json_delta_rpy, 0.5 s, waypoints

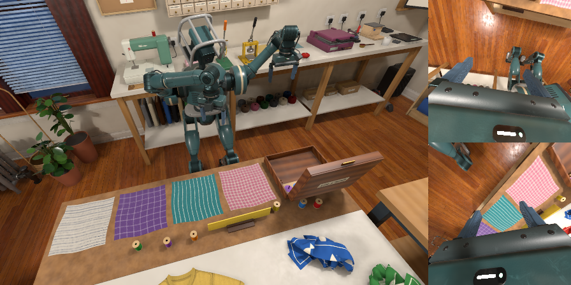R 469 -12 316, 0 0 -100, 52 86 0, 82. L 290 374 374, 0 0 -100, 0 -100 0, 110. Base. Camera 1184 -101 864, -72 8 -69, 17 98 -6

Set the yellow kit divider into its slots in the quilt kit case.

{"right": {"position": {"x": 34.8, "y": -26.4, "z": -43.4}, "rotation": {"roll": 0.1, "pitch": 0.1, "yaw": -20.0}, "grip": 0.66}, "left": {"position": {"x": 0.0, "y": -0.1, "z": 0.0}}}
